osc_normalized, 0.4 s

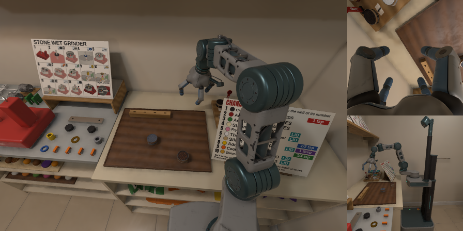R 646 119 1061, 27 10 -96, -28 96 2, 110, tips 0 -64 158, 64 0 157, 0 64 158, -64 0 158. Base. Head 5 48. Camera 18 170 1567, 67 6 -74, 9 -100 0

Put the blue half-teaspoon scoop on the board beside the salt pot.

[-0.011, 0.160, -0.001, 0.012, 0.003, 0.032, -0.37, 0.000, 0.000, 0.000, 0.000, 0.000, 0.000, 0.000, 0.000, 0.000, 0.000, 0.000, 0.000, 0.000, 0.000, 0.000, 0.000, 0.000]
